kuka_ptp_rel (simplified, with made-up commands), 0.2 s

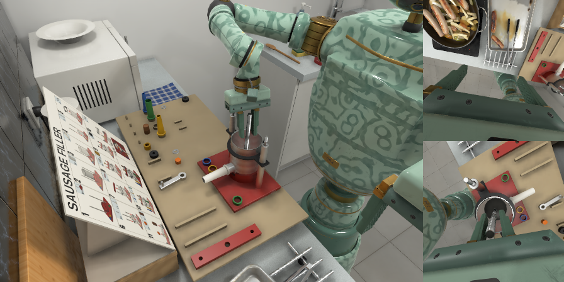R joints 106 48 -95 126 -107 87 -25, 374 -127 236, 6 26 -97, 97 -23 0, 26. L joints 137 46 -115 81 162 -128 77, 477 324 412, 0 0 -100, 0 -100 0, 110. Torso joints 417. Base. Camera 741 336 730, -35 -65 -67, -88 48 -1

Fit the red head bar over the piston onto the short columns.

R: PTP_REL {A1 1.74, A2 0.72, A3 1.02, A4 0.00, A5 1.72, A6 1.73, A7 -1.30}
L: PTP_REL {A1 0.07, A2 0.06, A3 -0.01, A4 0.13, A5 0.02, A6 0.00, A7 0.07}
